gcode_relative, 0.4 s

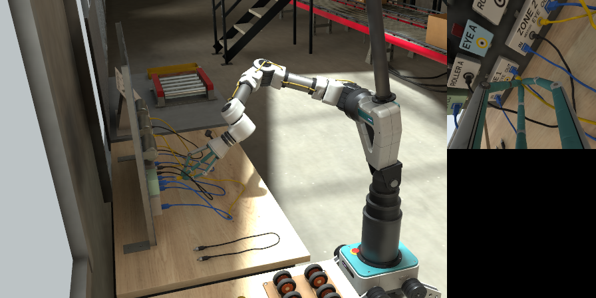R 833 -52 121, 83 -1 -56, -56 0 -83, 3, tips 0 -6 198, 9 3 199, -7 3 200. Base. Camera 1006 1561 986, -18 -88 -43, -97 23 -7

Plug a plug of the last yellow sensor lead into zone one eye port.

G91 G1 X25.0 Y35.3 Z-10.2 A0.0 B0.0 C0.0 S0.0
